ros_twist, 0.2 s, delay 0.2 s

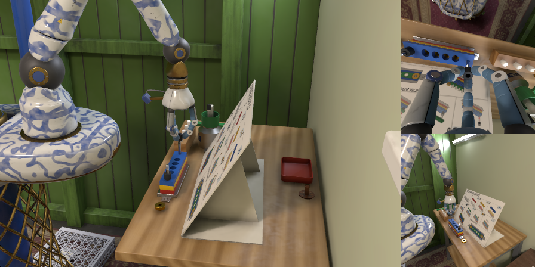R 385 140 117, 1 0 -100, 32 95 0, 14, tips 0 -16 146, 13 7 147, -13 7 147. Base. Camera 647 -1020 669, -15 89 -42, 99 17 0

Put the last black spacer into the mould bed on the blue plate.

twist: {linear: {x: -0.005, y: -0.001, z: -0.021}, angular: {x: 0.00, y: 0.00, z: 0.00}}
gripper: {position: 0.000}
thumb: {thumb_x: 0.000, thumb_y: 0.000, thumb_z: 0.000}
index: {index_x: 0.000, index_y: 0.000, index_z: 0.000}
middle: {middle_x: 0.000, middle_y: 0.000, middle_z: 0.000}
cmd_vel: {linear: {x: 0.000, y: 0.000}, angular: {z: 0.00}}
